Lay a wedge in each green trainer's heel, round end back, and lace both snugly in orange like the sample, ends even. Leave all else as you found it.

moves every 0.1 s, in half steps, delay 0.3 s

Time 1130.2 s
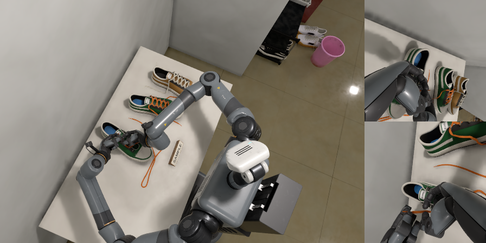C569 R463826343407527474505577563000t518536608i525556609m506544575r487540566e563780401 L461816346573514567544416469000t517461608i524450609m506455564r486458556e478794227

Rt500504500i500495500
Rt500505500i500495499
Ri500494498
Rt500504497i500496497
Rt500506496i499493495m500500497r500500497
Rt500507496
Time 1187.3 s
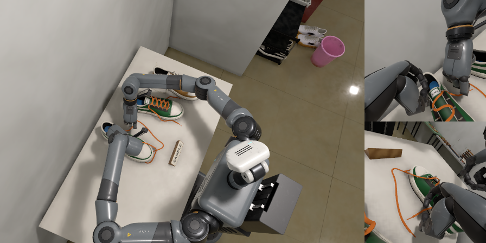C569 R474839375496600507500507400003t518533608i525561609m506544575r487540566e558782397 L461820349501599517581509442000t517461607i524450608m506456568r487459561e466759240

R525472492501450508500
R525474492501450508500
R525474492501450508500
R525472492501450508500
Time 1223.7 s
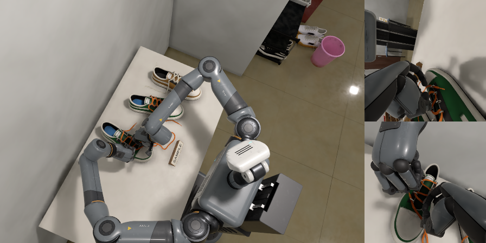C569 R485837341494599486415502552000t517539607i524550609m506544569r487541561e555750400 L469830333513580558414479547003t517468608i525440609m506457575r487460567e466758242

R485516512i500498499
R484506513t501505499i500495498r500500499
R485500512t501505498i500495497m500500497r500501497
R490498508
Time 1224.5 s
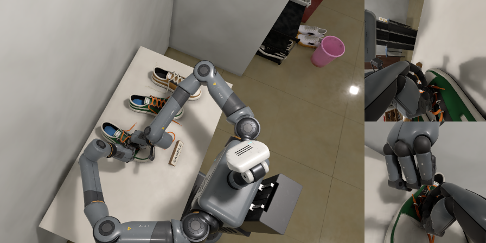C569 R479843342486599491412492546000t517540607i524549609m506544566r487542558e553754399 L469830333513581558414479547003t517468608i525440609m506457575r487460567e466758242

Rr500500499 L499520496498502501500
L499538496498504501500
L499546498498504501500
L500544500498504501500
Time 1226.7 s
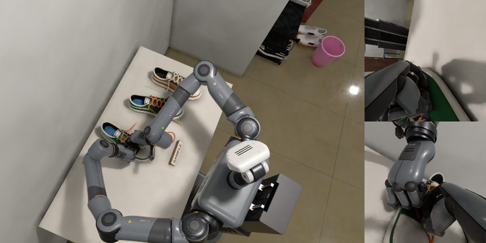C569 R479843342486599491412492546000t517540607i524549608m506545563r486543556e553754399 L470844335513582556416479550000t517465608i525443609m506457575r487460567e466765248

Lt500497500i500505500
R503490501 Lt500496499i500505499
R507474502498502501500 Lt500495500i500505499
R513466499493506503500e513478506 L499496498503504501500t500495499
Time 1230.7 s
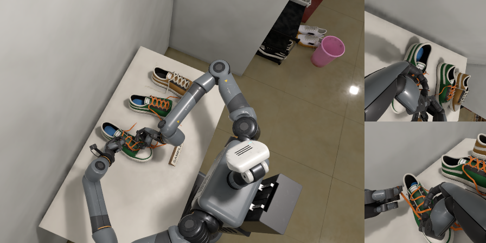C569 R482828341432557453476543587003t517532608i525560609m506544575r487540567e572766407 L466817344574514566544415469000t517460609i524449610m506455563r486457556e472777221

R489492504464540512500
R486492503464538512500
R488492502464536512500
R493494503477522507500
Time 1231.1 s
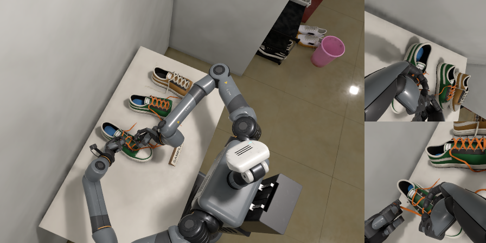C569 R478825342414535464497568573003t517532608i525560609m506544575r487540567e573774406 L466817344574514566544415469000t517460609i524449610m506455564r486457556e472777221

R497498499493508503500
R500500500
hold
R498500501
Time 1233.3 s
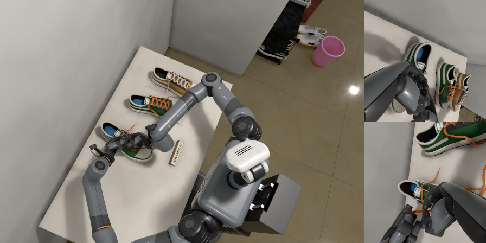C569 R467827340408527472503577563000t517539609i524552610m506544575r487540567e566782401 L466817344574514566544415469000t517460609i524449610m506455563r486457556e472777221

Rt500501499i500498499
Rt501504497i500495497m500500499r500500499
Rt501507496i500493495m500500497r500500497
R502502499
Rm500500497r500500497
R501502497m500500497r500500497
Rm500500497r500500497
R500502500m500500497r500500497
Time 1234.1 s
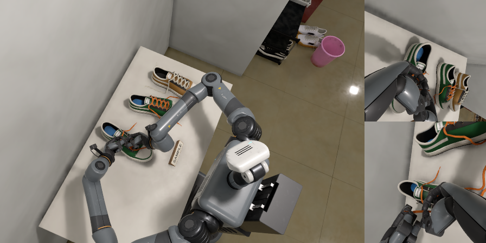C569 R467827340408527472503577563000t517539608i524552610m506544572r487540563e566782401 L466817344574514566544415469000t517460609i524449610m506455563r486457556e472777221

Rm500500497r500500497
Rm500500497
Rm500500497r500501497 Lt501497497i500502497m500500502r500501502
Rm500500497 Lt501503499i501496499m500500506r500501505
Lt501507499i501491499m500502509r500502509
Rm500501498r500501499 Lt501508500i501491500m500501508r500502508
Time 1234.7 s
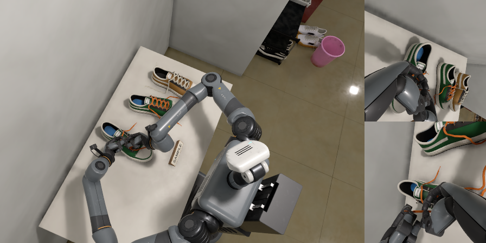C569 R467827340408527472503577563000t517539608i524552610m506544567r487540559e566782401 L466817343574514566544415469000t517460608i524449610m506455564r486457556e472777221

Rr500502499 Lt500506500m500500506r500501505
Lr500500502
Lr500500501
L499500496
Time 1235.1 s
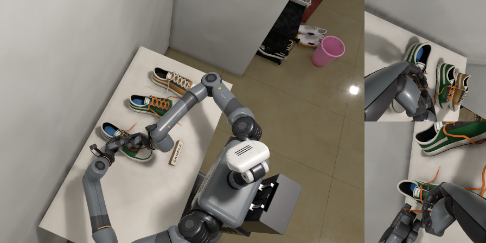C569 R467828340408527472503577563000t517539608i524552610m506544564r487542557e566782401 L466817344574514566544415469001t518466607i525441609m506457573r487460565e472777221

L490500485497502499500
R502500499499502496500 L481502469490502497500
R513500495497516482500 L486510454476502494500
R522502489496532467500 L498518445464502490500
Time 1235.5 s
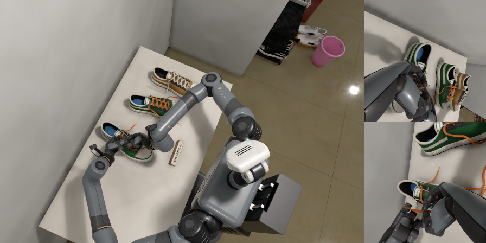C569 R467828340408527472503577563000t517539608i524552610m506545564r486543556e566782401 L466817343574514566544415469004t517468607i525439609m506456575r487460566e472777221

R525504486496538461500 L508524437452504486500
R525504486495540459500 L513532435445504485500
R525504486494540457500e442504456 L520536445442504484500
R525506488494540457500e441486459 L526538456442504484500
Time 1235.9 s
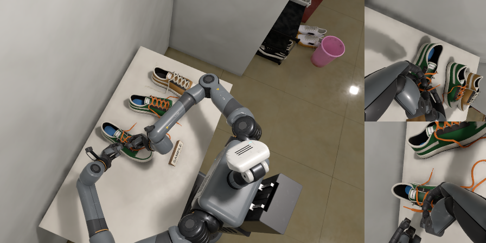C569 R470829339410541485525577559000t517539608i524552610m506545564r486543556e558784396 L464820332576523561538409487004t517468607i525439609m506456575r487460566e471770219

R524510489494540457500e442474462 L533542470442506484500
R522512489494540457500e445466463 L538548481440506485500
R522516491494540457500e450460466 L540548487440506485500
R521518494494540457500e457462465 L536544488445504485500
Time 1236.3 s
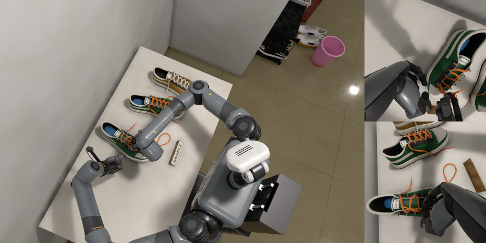C569 R477831337429570509567563539000t517539608i524552610m506545564r486543556e546782388 L470830320581537545525408530004t517468607i525439609m506456575r487460567e469765226

R521518494494540457500e463470465 L525528492467504491500
R519518493494536462500e467476465 L510510498489502498500
R512510493496524478500e481486479
R505502496499508492500
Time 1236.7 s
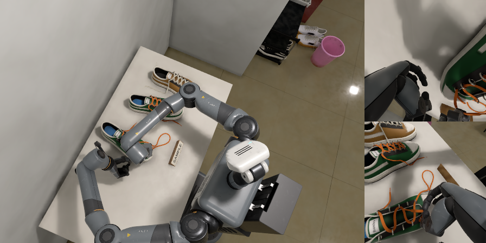C569 R482835336455587521589542516000t517539608i524552610m506545564r486543556e537774380 L477839317586542528518422560004t517468607i525439609m506456575r487460567e467768240

hold
hold
hold
hold
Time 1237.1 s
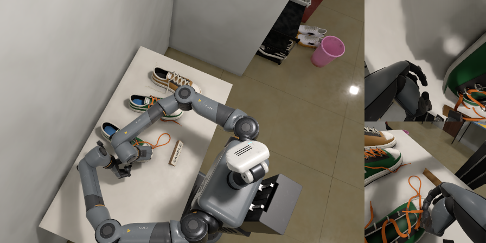C569 R485837335472593525596529502000t517539608i524552610m506545564r486543556e534772377 L477839316586542527518423562004t517468607i525439609m506456575r487460567e467768240

hold
R504500505490490495500e504490511
R505500509480480488500e507480517
R506498510477476485500e503476514
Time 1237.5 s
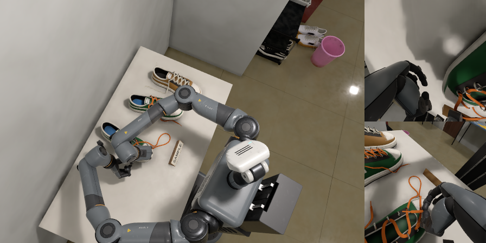C569 R485837335472593525596529502000t517539608i524552610m506545564r486543556e534772377 L477839317586542527518423562004t517468607i525439609m506456575r487460567e467768240

R506498510477476485500e506478515
R505498509477476485500
R503498507480478486500
R504500505488486492500
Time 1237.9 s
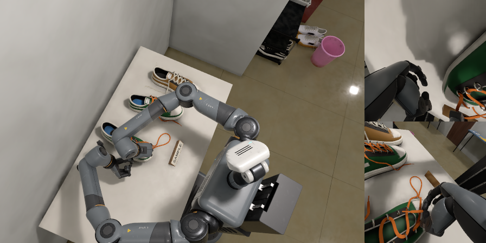C569 R486837336477597508597522513000t517539608i524552610m506545564r486543556e535768381 L477839317586543527518423562004t517468607i525439609m506456575r487460567e467768240

hold
hold
R500498500500500500500
hold
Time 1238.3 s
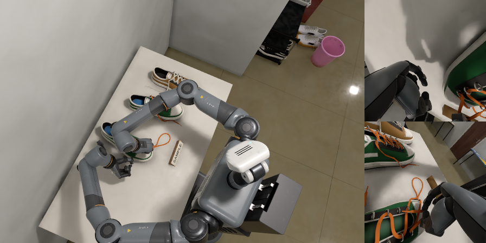C569 R487837337484599494596517523000t517539608i524552610m506545564r486543556e537768382 L477839317586542527518423562004t517468607i525439609m506456575r487460567e467768240

R500500500503500503500
R501506497516500513500
R503512497526500522500
R503508497519500516500
R502502499507500506500
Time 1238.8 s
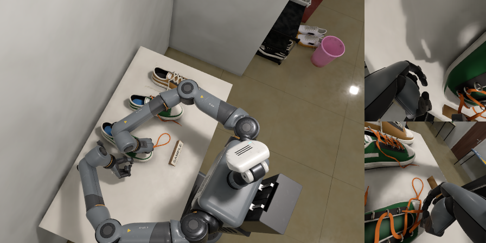C569 R487838337480598499595519524000t517539608i524552610m506545564r486543556e536767382 L477839317586542527518423562004t517468607i525439609m506456575r487460567e467768240

hold
hold
hold
R499502503
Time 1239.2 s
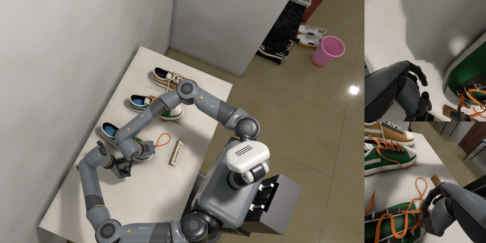C569 R487839337473596507593524526000t517539608i524552610m506545564r486543556e536766382 L477839317586542527518423562004t517468607i525439609m506456575r487460567e467768240

R496504506
R495504508
R493504509500502500500
R490504508498510501500
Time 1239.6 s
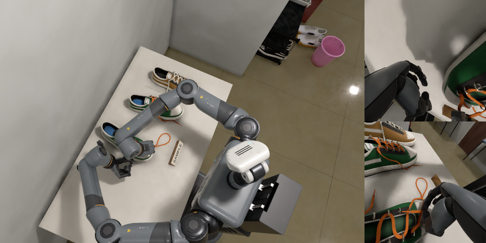C569 R487839338473596507594524526000t517539608i524552610m506545564r486543556e536766382 L477839317586542527518423562004t517468607i525439609m506456575r487460567e467768240

R490504502494518502500
R489506498490528502500
R487508499488534502500
R487508499488536502500
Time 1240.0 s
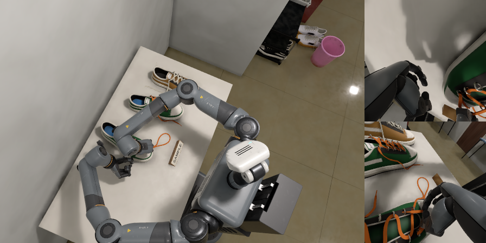C569 R484840339473596507595525516000t517539608i524552610m506545564r486543556e536767382 L477839317586542527518423562004t517468607i525439609m506456575r487460567e467768240

R489506498488538502500
R487502501488538502500
R487500505490536502500
R488496507491536499500
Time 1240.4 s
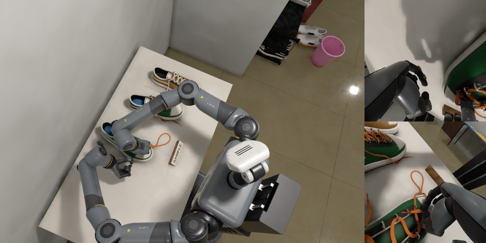C569 R482842339474596506596527490000t517539608i524552610m506545564r486543556e538771383 L477839317586543527518423562004t517468607i525439609m506456575r487460567e467768240

R488494509493536494500
R488492513497530486500
R489492515500522478500
R493494509502514484500
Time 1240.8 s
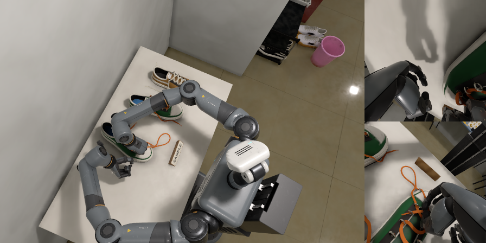C569 R479841340477597506589524462000t517539608i524552610m506545564r486543556e540773384 L477839317586543527518423562004t517468607i525439609m506456575r487460567e467768240

hold
R502500499500500500500
hold
Rt501506497i500494496 Lt500497500i500503500
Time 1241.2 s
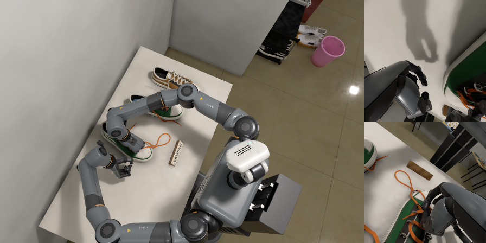C569 R478840342488599509587515452000t517539608i524552610m506545564r486543556e537774381 L477839317586542527518423562004t517468607i525439609m506456575r487460567e467768240

Rt500503498i500497498m500499502r500499502 Lt500495500i500505500
Rt500497499i500504499m500500506r500497506
R500500500t500494499i501508499m500499510r500499506 Lt500496500i500505500
Rt500493500i501509500m500500509r500498507 Li500505500
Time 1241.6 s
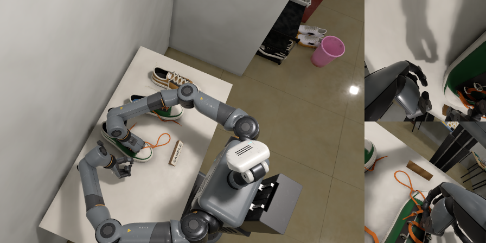C569 R478840342488599508587515453000t517539608i524552610m506545564r486543557e537774381 L477839317586543527518423562001t517466607i525441609m506456575r487460567e467768240

Rt500495500r500500506 Lt500497500i500505500
Ri500502500r500499504 Lt500497500i500504500
Rm500500501 Lt500496500
R500496500 Lt500501500i500501500
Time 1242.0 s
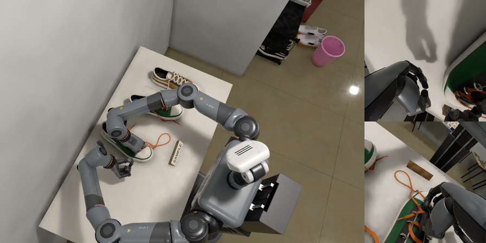C569 R478840342488599508587515453003t517533608i525560609m506544574r487540565e537774381 L477839317586543527518423562000t517462607i524447609m506456575r487460567e467768240

R500478504498500501500 Lt501498499i500503498m500500499r500500499
R498462511493500505500 L501498502501504504500m500500497r500500497
R499464524479498517500 L499492513510520520500t501495498i500505497
R500478534465498526500 L499484526520538540500t500498499i500503499m500500497r500500497
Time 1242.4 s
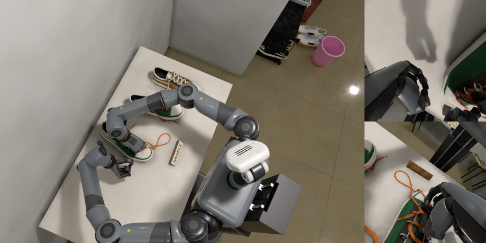C569 R478838342487599508587515453004t517532607i525560609m506544575r487540567e537773382 L477839317586542527518423562000t517461608i524449609m506456575r487460566e467768240

R501484542460498529500 L500480534523546549500m500500497r500500497
R502486544458498529500 L500480534526546550500i500502499m500500497r500499498
R499488541456498530500 L501480530526546550500
R499490535460498529500 L500482528526548550500
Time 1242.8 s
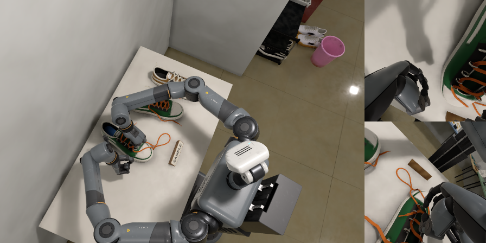C569 R477832348471595487585519450004t517532607i525560609m506544575r487540567e548774392 L476837321579560514550425544000t517461608i524450609m506456571r487460563e466761242

R498494522477500518500 L500482528524548551500
R499498509492500507500 L503482529524546551500e502456499
L505488528526546550500
L505498530526546550500
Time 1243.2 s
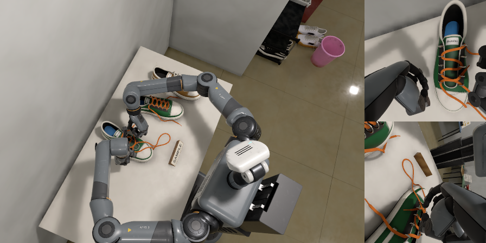C569 R477830355454581463581521446004t517532607i525560609m506544575r487540567e560779399 L476834327554584503584446507000t517461608i524450609m506456569r487459562e466753242

L507508534526546550500
L510514537526546550500i500501499
L512518536523544549500
L510520532521540543500
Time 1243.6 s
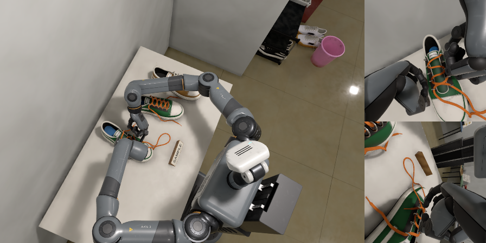C569 R476829355454580462581521446004t517532607i525560609m506544575r487540567e561780399 L476834335517598510592488463000t517461608i524450609m506456569r487459562e466747243

L504528522515526527500
L498534511506510510500
L490528508
L486514508t501497498i500503498
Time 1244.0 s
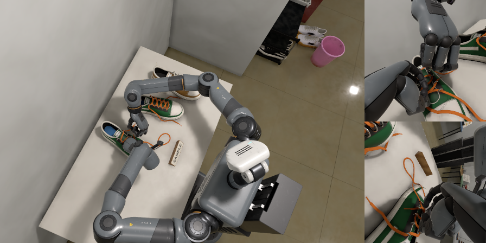C569 R476829355454580462581521446004t517532607i525560609m506544575r487540567e561780399 L477838341496598520580516442000t517461607i524450609m506456569r487459562e466751247

L481504507t501495498i500505497m500500498r500499498
L481498507m500500497r500500497
Lr500500497
Lm500500497r500499497
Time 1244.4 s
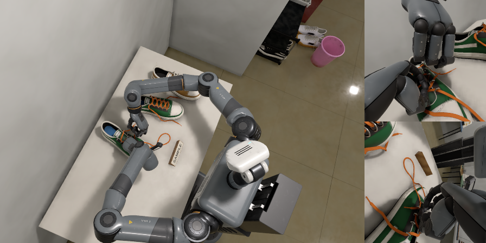C569 R476829355454580462581521446004t517532607i525560609m506544575r487540567e561780399 L474842343495598521580517442000t517460607i524450608m506456568r487458561e466753248

Lr500499498
Lm500499498
R502502499502500499500
R504518500509500496500 Lr500499499
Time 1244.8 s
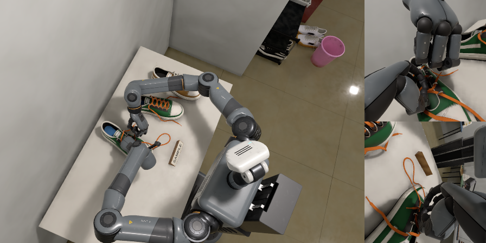C569 R476829355454580462581521446004t517532607i525560609m506544575r487540567e561780399 L473842344495598521580517442000t517460607i524450608m506456565r487458557e466753248

R506534504517500493500
R504540505517502493500
R501538502513502495500
R495530498507500497500
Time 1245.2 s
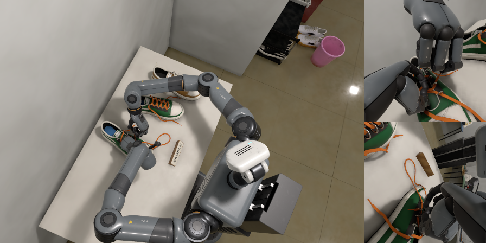C569 R477835356456584469582523447004t517532607i525560609m506544575r487540567e560779399 L473842343495598521580517442000t517460607i524450608m506455564r486457556e466753248

R492524495 Lt501498499i500503499r500501501
R492518495 Li500502499m500501502r500501502
R493514494 Lm500501503r500501503
L500500500t501498499r500501503
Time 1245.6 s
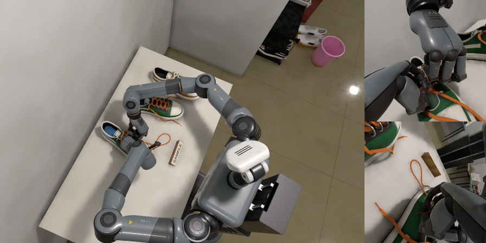C569 R476841356458587473582524448004t517532607i525560609m506544575r487540567e557781397 L473842343495598521580517442000t517460607i524450608m506455564r486457556e466753248

R499502498 Lm500500502
Lm500500502r500501502
hold
Rt500503500i500497500
